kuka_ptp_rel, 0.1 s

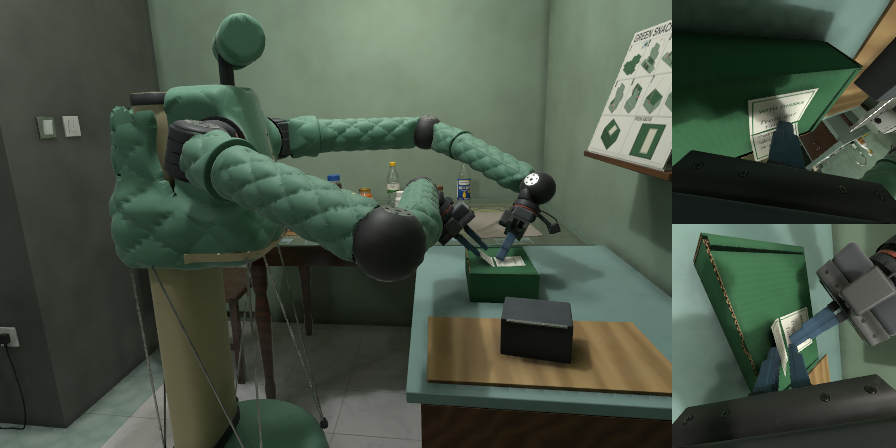R joints 74 34 -90 124 28 -90 0, 714 -16 108, 71 -1 -71, 71 -1 71, 14. L joints 90 28 -107 85 135 -71 34, 768 -16 91, -48 -46 -75, -2 -85 53, 0. Torso joints 612. Base. Camera 601 -1214 463, -21 95 -23, 98 20 -6

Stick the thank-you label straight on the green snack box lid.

R: PTP_REL {A1 0.27, A2 0.05, A3 0.41, A4 1.09, A5 0.52, A6 -1.07, A7 0.23}
L: GRIP(0.3)
